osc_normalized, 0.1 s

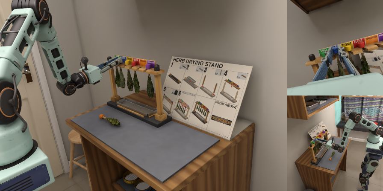R 624 310 281, 98 -3 19, -3 -100 -1, 20. Base. Camera -26 -653 529, 60 72 -36, 74 -67 -10

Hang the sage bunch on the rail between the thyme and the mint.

[0.022, 0.000, 0.000, 0.000, 0.000, 0.000, 0.75, 0.000, 0.000, 0.000]
